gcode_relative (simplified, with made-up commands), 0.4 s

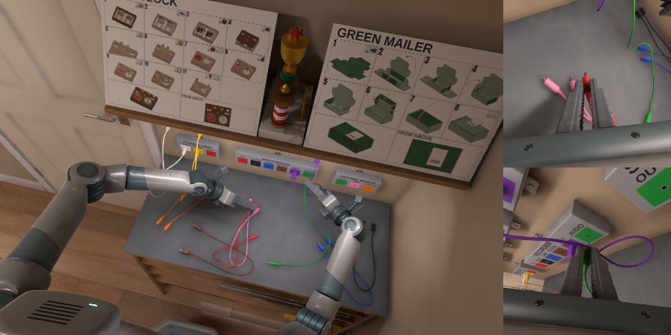R 764 -375 129, 72 60 -35, -1 -50 -87, 11. L 658 -181 67, 16 -74 -66, -53 -62 57, 11. Base. Camera 81 -250 1285, 52 8 -85, 21 -98 4

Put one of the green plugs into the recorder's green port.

T1 G91 G1 X6.9 Y0.4 Z-0.3 A0.1 B-0.7 C-0.7 S0.0
T2 G91 G1 X0.0 Y0.0 Z0.0 A0.0 B0.0 C0.0 S0.1
